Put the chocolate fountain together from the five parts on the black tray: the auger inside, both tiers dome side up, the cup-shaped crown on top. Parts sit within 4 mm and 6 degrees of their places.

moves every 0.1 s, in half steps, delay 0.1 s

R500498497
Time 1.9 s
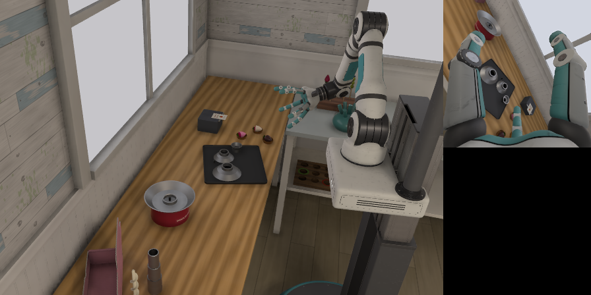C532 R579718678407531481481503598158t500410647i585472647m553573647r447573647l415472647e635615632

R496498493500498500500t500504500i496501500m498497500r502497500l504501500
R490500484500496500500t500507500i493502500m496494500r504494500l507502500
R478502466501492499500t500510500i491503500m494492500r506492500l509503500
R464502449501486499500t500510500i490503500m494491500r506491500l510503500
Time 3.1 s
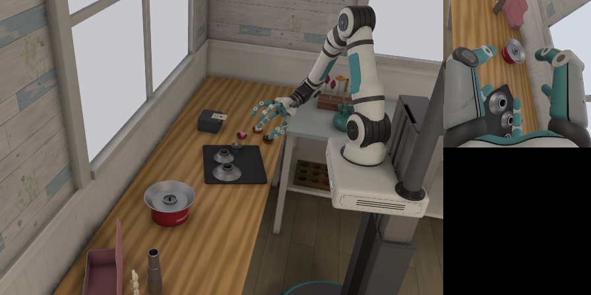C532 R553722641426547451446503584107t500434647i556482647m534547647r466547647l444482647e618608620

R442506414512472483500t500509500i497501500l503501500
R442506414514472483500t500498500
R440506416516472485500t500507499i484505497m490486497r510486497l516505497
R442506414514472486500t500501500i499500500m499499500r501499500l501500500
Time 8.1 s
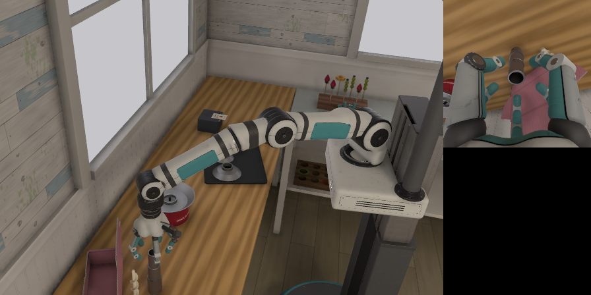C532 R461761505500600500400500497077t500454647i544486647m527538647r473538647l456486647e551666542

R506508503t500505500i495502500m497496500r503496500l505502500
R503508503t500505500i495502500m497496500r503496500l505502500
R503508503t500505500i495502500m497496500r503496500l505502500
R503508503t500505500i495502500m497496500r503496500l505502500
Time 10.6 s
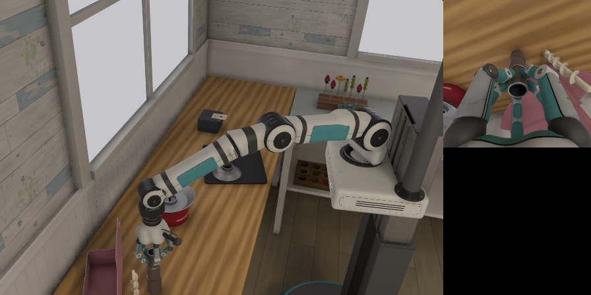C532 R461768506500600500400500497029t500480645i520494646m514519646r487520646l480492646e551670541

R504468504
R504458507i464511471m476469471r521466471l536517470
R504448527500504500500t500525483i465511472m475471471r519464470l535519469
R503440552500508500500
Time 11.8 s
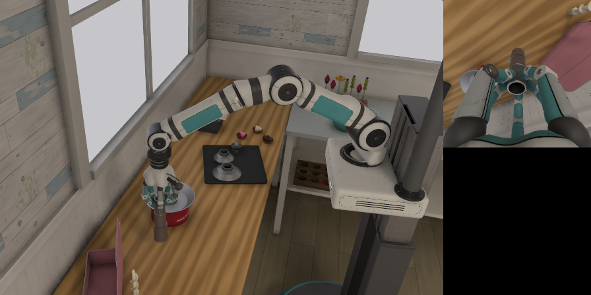C532 R462743546500600500402500519028t500481645i517494645m514517645r488522646l478493647e555640560

R505476606500518500500
R505478609500518500500i470512476m475472473r517460468l538519467
R505482609501518499500
R505486609501518499500i470510478m478471474l538522467
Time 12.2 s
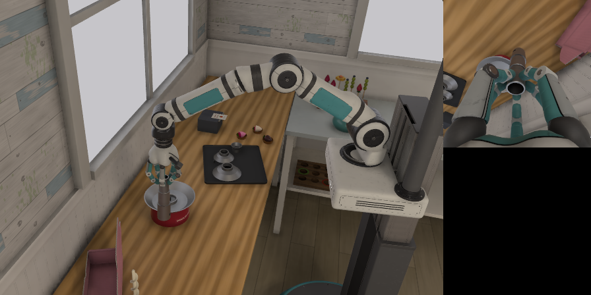C532 R463738570500600499405500532028t500481645i517496644m510519645r483520647l478490647e557635571

R505492609500518500500i471509478m480471474r522463467l538524466
R507498608501518501500
R504506593501516501500t500523485i472506480r525464467l537526466
R505518574500512500500
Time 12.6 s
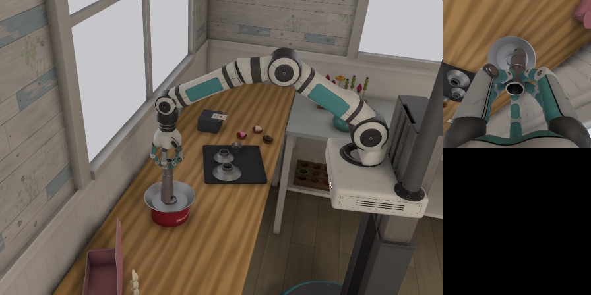C532 R464738593500600500411500545029t500482644i516498644m509520645r480519647l478490647e558634581

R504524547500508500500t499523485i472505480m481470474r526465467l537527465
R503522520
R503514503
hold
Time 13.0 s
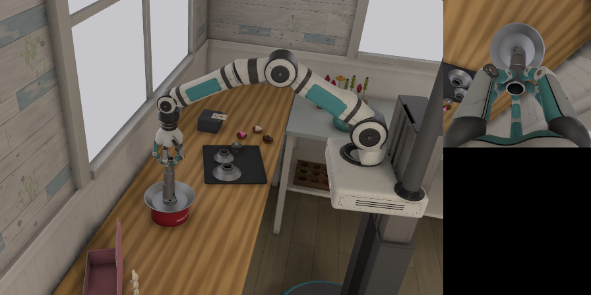C532 R464743601500600500413500549029t500482644i516496644m510519645r482520647l477492647e557638586

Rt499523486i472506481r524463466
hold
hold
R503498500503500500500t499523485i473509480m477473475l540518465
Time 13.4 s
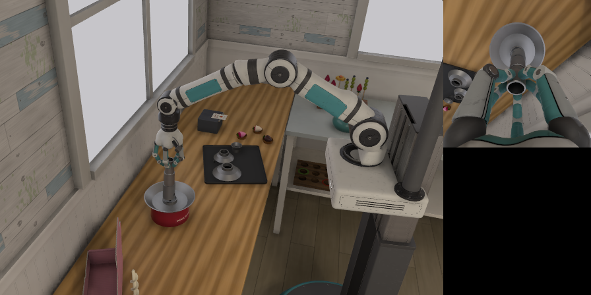C532 R464744601500600500413500549028t500481645i516493645m514516645r486522646l476498647e556638586

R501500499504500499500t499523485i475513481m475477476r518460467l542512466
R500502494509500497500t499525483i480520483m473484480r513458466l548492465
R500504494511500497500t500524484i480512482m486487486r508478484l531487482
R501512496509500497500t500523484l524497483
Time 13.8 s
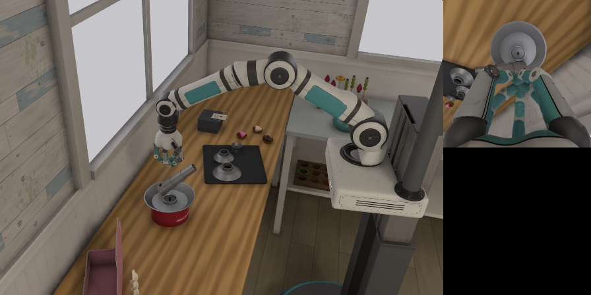C532 R464744600501600505413499549006t500485644i505494638m507503637r500510637l495501637e556639585

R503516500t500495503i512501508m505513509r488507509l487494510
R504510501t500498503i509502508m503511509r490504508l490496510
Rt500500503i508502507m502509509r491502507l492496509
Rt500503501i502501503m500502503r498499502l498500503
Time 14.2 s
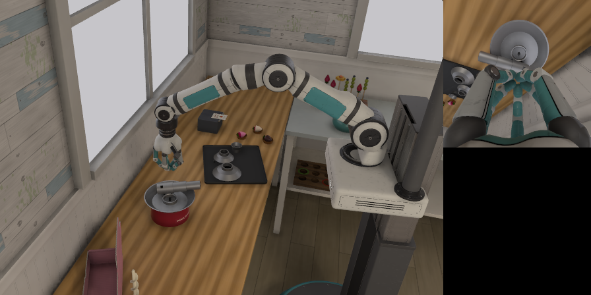C532 R464747600502600507413499549017t500483646i512495645m509512645r491514645l488496645e555640584

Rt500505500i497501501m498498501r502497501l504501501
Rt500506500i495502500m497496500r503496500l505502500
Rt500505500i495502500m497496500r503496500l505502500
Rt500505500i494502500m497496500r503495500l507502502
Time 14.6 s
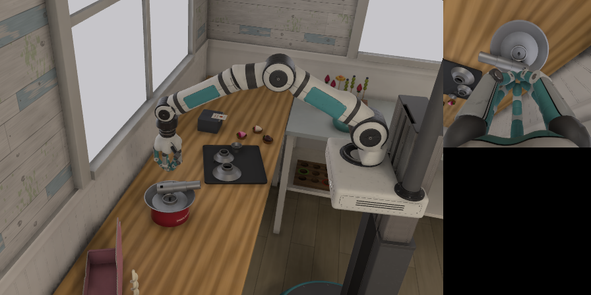C532 R464747600502600507413499549011t500487647i511496647m508511647r492511647l490497647e555640584

Rt500506499i493502501m496495499r503495499l507502501
Rt500506499i498500503m497496499r503496499l502500502
Rt500492504i517494507m505507504r495507504l492497503
Rt500466507i542486507m521528507r482524507l453484506
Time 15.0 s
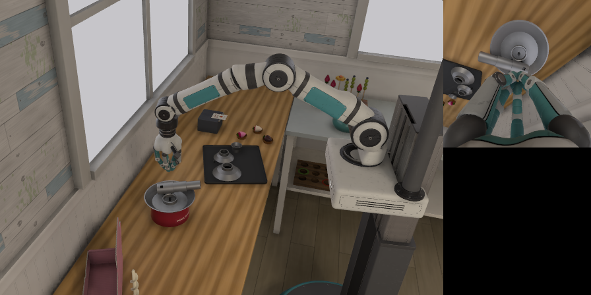C532 R464747600502600507413499549008t500489649i510497651m507510648r493510648l491497651e555640584

Rt500441504i578474494m536549504r467545505l417473492
Rt500436496i588472476m537551498r460554497l412471480
Rt500454492i565479474m527536494r470540493l432478471
Rt500474493r483523493l463488477
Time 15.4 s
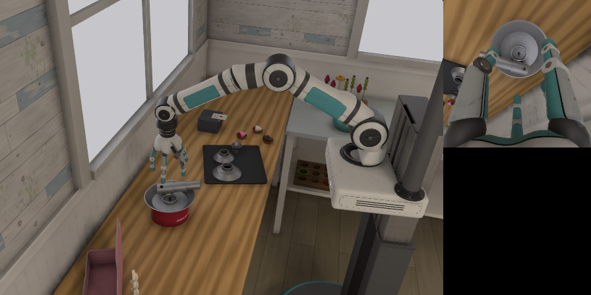C532 R464747600502600507413499549123t500428653i588471647m540556654r460555654l413472647e555640584

Rt500488496m509513494r491512494
Rt500494498i506498494
Rt500497498
R504500501t500503499i507498494m500500499r500500499
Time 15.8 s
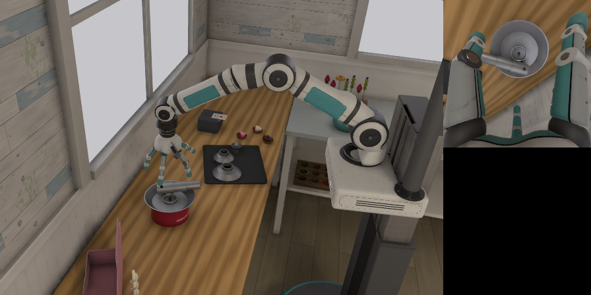C532 R464747600502600507413499549158t500410647i606466635m552572647r447572647l388464630e555640584

R511500506500498500500t500507500m497496500r503496500
R518500510500492500500t500510500m495493500r505493500
R521502513499484499500t500511500m494492500r506492500
R521504513497478497500t500510500m494491500r507491500
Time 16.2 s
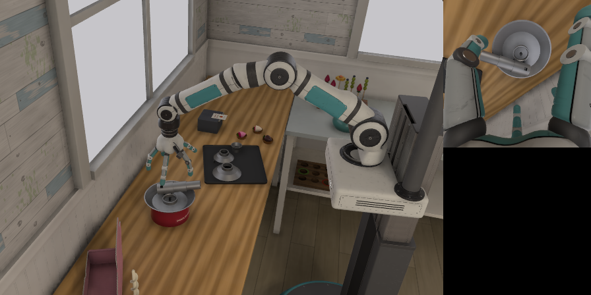C532 R467747601502600507411499545149t500418647i612464630m548567647r451567647l388464630e556639584

R518502513497472497500t500507500m494491500r507491500
R520502512499466496500t500505500m494491500r507491500
R518502510499464496500t500504500m494491500r507491500
R517504509497466497500t500506500m494491500r507491500
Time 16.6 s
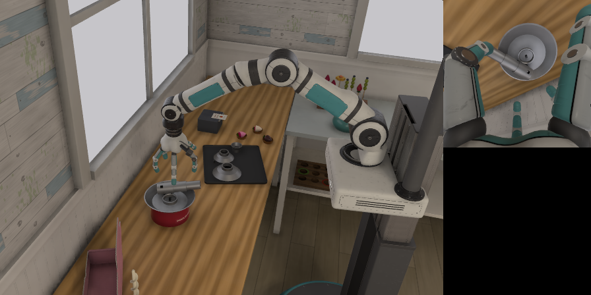C532 R470748604503600506403502524126t500427647i613464629m541556647r459556647l388464630e557637586

R514502509499466499500t500507500m493491500r507491500
R514502509499466499500t500508500m493491500r507490500
R514504509497466497500t500508500m493491500r507490500
R515504510497466497500t500508500m497496500r503496500
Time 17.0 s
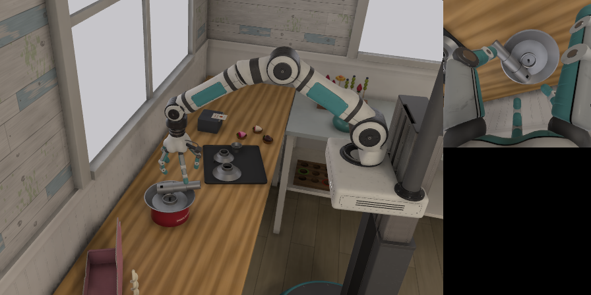C532 R473749605503600506400504497103t500436647i613464629m533546647r467546647l388464630e558635587

R517504509497464497500t500508500m497496500r503496500
R515504507497464497500t500508500m498497500r502497500
R514504509497466497500t500505500
R514506509499466499500t500505500
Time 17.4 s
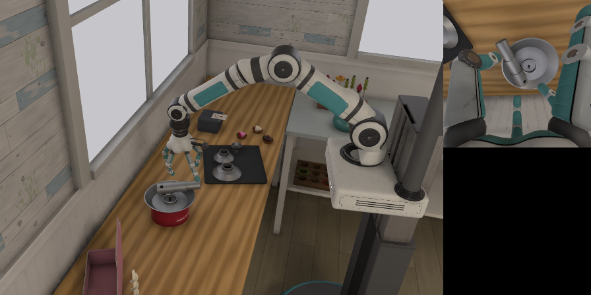C532 R476751607504600504405506470088t500445647i613464629m530541647r471541647l388464630e559634588

R515506507499466499500t500502500
R515504507496466499500t500505499i499500501m497496499r503496499l501500501
R514504509496466499500t500502500i500499500m499499500r500500499l499500499
R513506510497466497500t500503500m499498500r501499500l499500500
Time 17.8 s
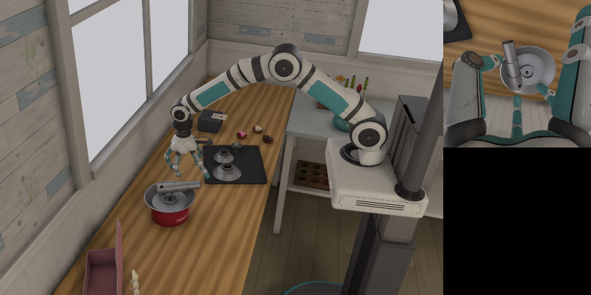C532 R479752608505600503416506446081t500450646i613464629m528539647r472538646l388464630e560633589

R513506507499466499500t500501500i500500499m501501500r498502500
R513508507499466499500
R513508507496464499500i501500499r499501500
R514508506496464499500i504499496
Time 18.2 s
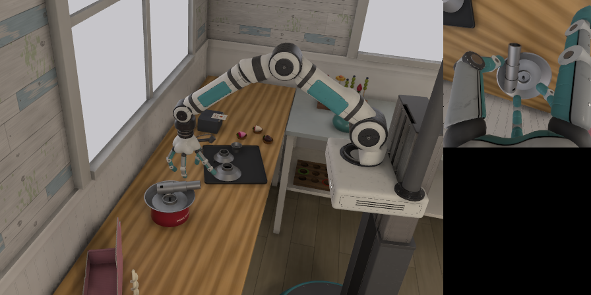C532 R481754610505600503433506426082t500451646i610464632m529539647r471539646l387464629e560633590

R513508507497466500500i504499496
R513508507499466499500
R513510507497466497500
R511510506496466499500i502499498
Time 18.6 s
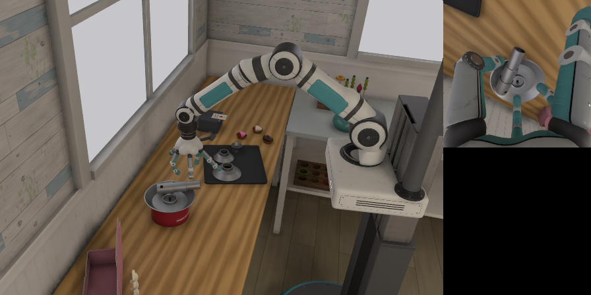C532 R484756611506600502455504411082t500451646i610464632m529539647r471540646l387464629e560633591

R508512506497466500500
R510512504497466500500
R510514504497466500500i503499497
R508516506497466500500
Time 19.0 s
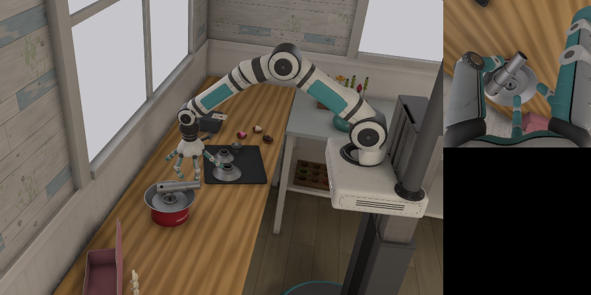C532 R485760612506600501483502401082t500451646i611464631m529539647r471540646l387464629e560634592

R507524504497470500500
R508530503497476500500
R506528503
R504522501500496500500
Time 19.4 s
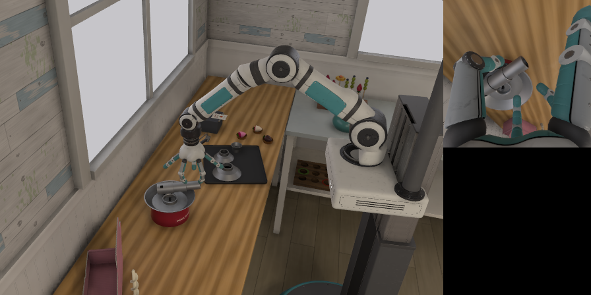C532 R487765613506600500501500400082t500451646i611464631m529539647r471540646l387464629e559636593

hold
R500500500
hold
hold
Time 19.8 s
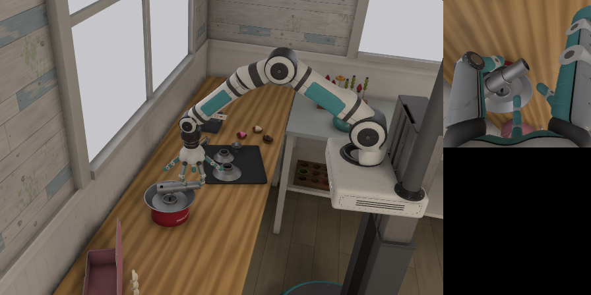C532 R486768613506600500501500400082t500451646i611464631m529539647r471540646l387464629e558638593

hold
hold
R503500500
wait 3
R500506500t500503500m498497500r502497500
R501514501500498500500t500505500m497496500r503496500
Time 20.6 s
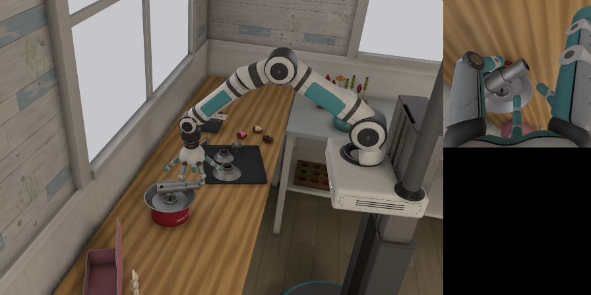C532 R487768613506600500501500400082t500451646i611464631m529539647r471540646l387464629e558638593

R501520501
R501524501499496499500t500505500m497496500r503496500
R501526501t500505500m497496500r503496500
R501524501m497496500
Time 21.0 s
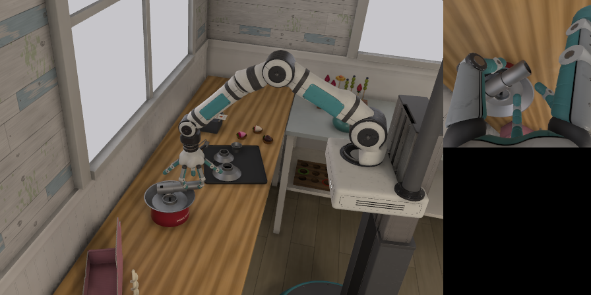C532 R486772613507600500503500400072t500456646i611464631m526536647r474536646l387464629e556642594

R503520500t500504500m497496500r503496500
R503516500t500504500m497496500
Rt500504500m497496500r503497500
R501502501t500504500m497496500r503497500
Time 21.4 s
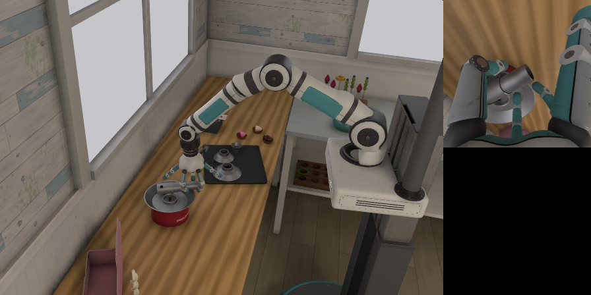C532 R486777613507600500504499400061t500462646i611464631m523531647r477532646l387464629e554645594

Rt500504500m497496500r503497500
Rt500504500m497496500r502496500
Rt500504500m497496500r502496500
Rt500504500m497496500r502496500
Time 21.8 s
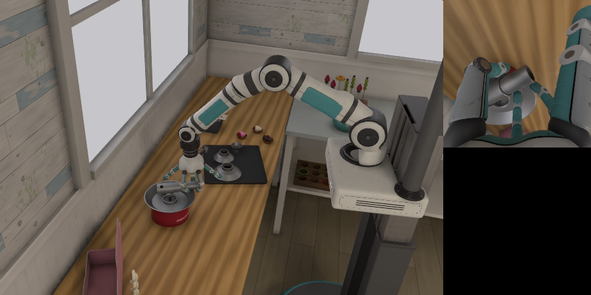C532 R486778613507600500504500400052t500467646i611464631m519527647r480528646l387464629e554645594

Rt500504500m497496500r503497500
Rt500504500m497496500r503497500
Rt500504500m497496500r503497500
Rt500504500m497496500r502496500
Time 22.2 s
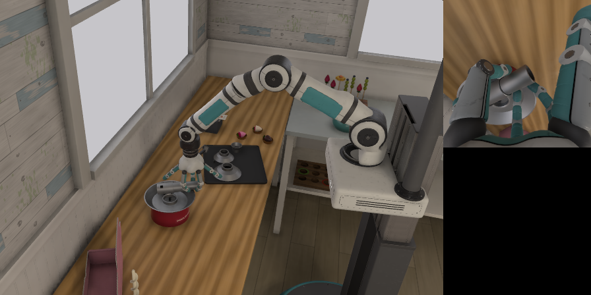C532 R486778613507600500504500400040t500472646i611464631m516522647r483524646l387464629e554645594

R503498500t500502500m497496500r502496500
Rt500499500m500500499r502496500
Rr503496500
Rt500512495i500500499m494491495r505493496l502500502
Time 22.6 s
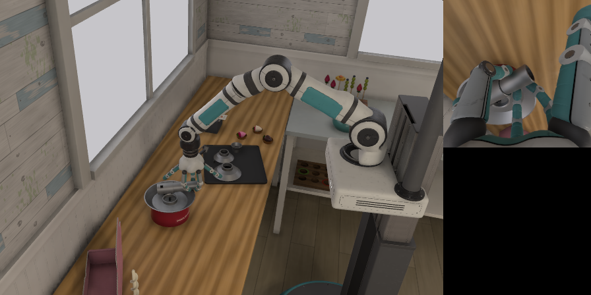C532 R486778613507600500504500400036t500472647i611464631m514520647r485521647l387464629e554645594

Rt500525488i498501502m488482490r510486491l505501505
Rt500532480i495502504m484477484r514480485l506502505
R501496501t500530481i494502505m487477485r511480486l506502505
R501490501i494502505m491476486r508479488l506502505
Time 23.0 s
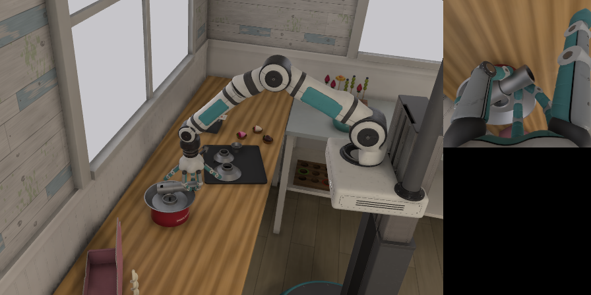C532 R486778613507600500504500400029t500475646i608465634m509519645r490519645l391464633e554645594

R501484501i494502505m494476487r505479489l506502505
R503480500i495502504m495476487r504479489l506502505
R503476500i497501502m496475487l506502504
R503468500m497475487r503478489l503501502
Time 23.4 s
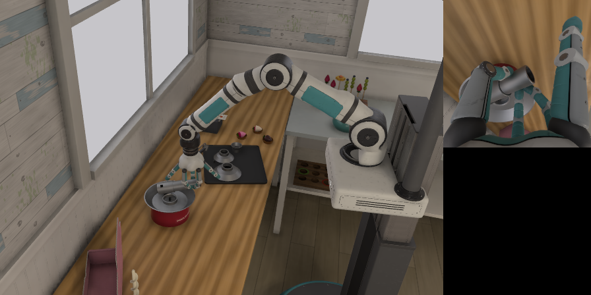C532 R486775613507600500504500400028t500475646i601467639m507519644r491519644l397467638e555644594

R501462501
R501458501m498474487r502478489l503501502
R501458501
R503466500m500474487r501478489
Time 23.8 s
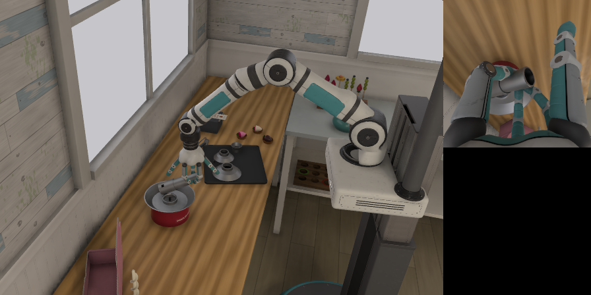C532 R486768613507600500504500400028t500475646i597469642m507518644r491519644l401468640e557639594

R503474500
R503486500
Rm500474487r501479490
R501496501
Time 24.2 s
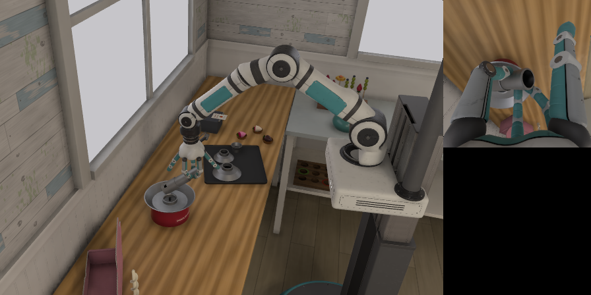C532 R486763613507600500504500400028t500474646i597469642m508518645r490518644l404469642e559636593

Rt500530481m502473487r500479490
R500496500
R494490500m502473487r499479490
R489484500
R484478498m503473487r498479490
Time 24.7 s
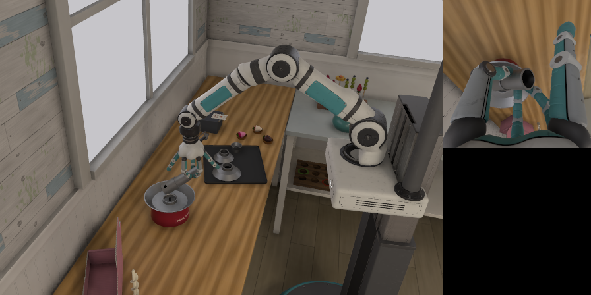C532 R486762613507600500504500400028t500474646i597469642m509518645r489517644l404469642e559636593

R480476500501500501500
R476476501
R475478500500500503500m499473485r501481491
R475480500t500531479m494471483r504488494
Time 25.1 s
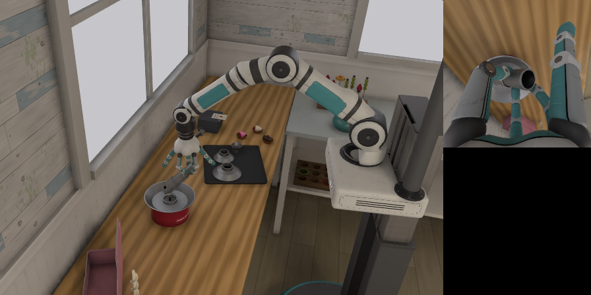C532 R481757613507600501504500400029t500475646i597469642m515517647r484512643l404469642e558637592

R475484500t500526483m484468478r508497498
R472486500499500501500t500516490m474468476r515499495
R470486498t500512493m468467472r512502497
R470488498499502501500m465468471r512500495
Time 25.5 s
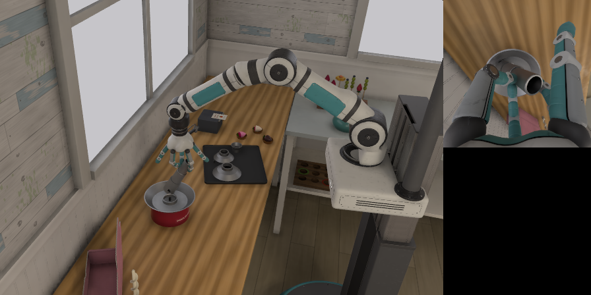C532 R474754613505600501503500400025t500487639i597469642m530519650r488502639l404469642e557639592

R469490500t501512493m464469471
R469492500500500503500t501512493m464471472r511500496
R470492501500500503500
R473492501t501513492m465471472r511501497
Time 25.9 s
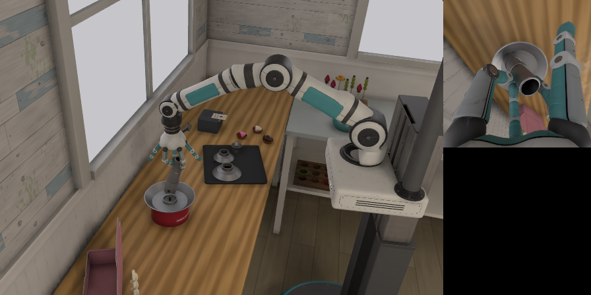C532 R467752612504600500502500400022t500485642i597469642m527519649r491501637l404469642e554644592

R477492500t502514491m467470471r512502496
R480492500500502503500t502514491r512503497
R482490501t502514492m472466470r513505498
R483492500t500516488m486477485r507500498
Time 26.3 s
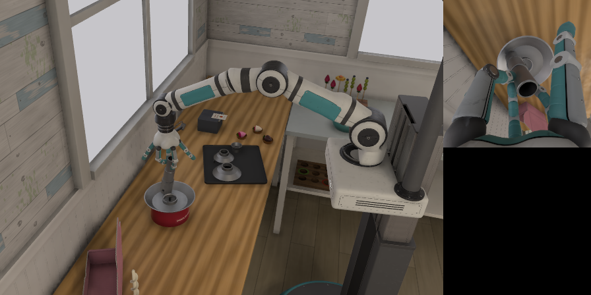C532 R461751612503600500502500400011t500487641i597469642m510518645r493500636l404469642e552650592

R483496500t500513492i503499498m494490495r505500500
R489492500t500487508i516495487m509510509r493516512l483495487
R497492500t500490508m506508507r495513511
Rt500494506m503504506r496511510
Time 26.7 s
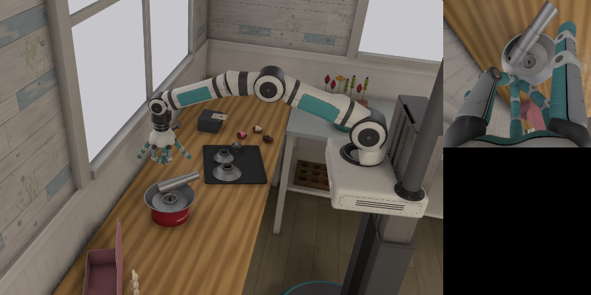C532 R457750612503600500501500400000t500491640i600468640m505507641r494502637l402468641e550654592

Rt500504502r500502503
Rt500510500m498497500r502498501l498499498
Rt500509500m497495500r503497500
Rt500507500m497496500r503497500
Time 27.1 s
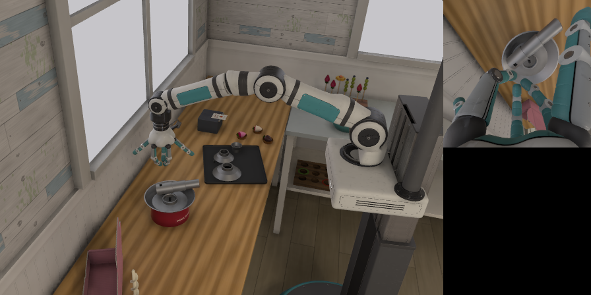C532 R457749612503600500501500400012t500488647i610464632m508511647r491512646l388464630e550654592

Rt500505500m497496500r503496500
Rt500502501i502499498
Rt500487505i498500501m506509504r494509504l504501503
Rt500461509i489503508m520528508r479530508l512504509
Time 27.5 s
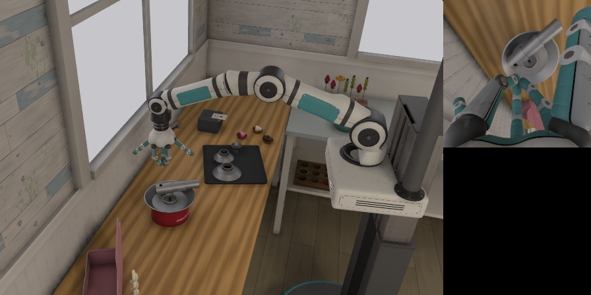C532 R457749612503600500501500400002t500495647i610464631m507508648r493509647l387464630e550654592

Rt500438506i485505511m535550505r462553504l521507514
Rt500433496i481506511m541557496r462553497l522507513
Rt500453492i488504506r473537493l517505509
Rt500474493i494502502r485521492
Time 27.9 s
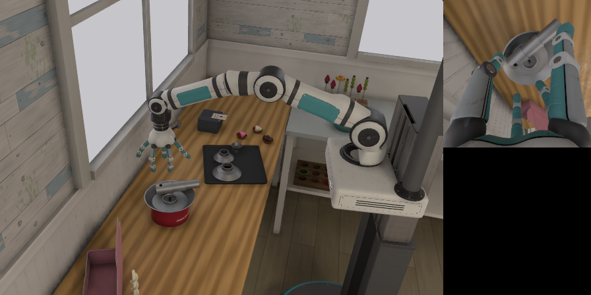C532 R457749612503600500501500400108t500438655i593470644m536549655r462551654l405469642e550654592

Rt500488495i500500498
Rt500494498i503499497
Rt500496498
Ri502500498
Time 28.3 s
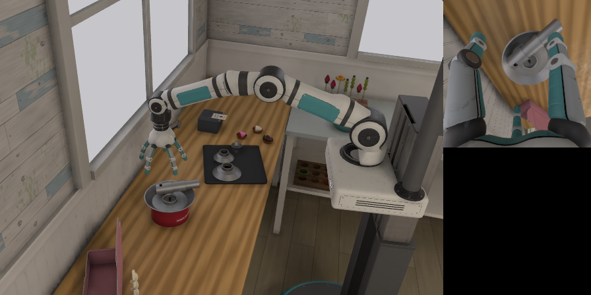C532 R457749612503600500501500400158t500411647i584472648m552572647r448571647l414472646e550654592

R506498503t500506500i498501500m499499500r501498500l503501501
R514500509500502500500t500510500i494502500m497496499r504495500l507502500
R524502513503504500500t500513500i491503500m495493499r505493500l510503500
R537504518508504506500t500510500i490503500m494492500r506492500l511504500
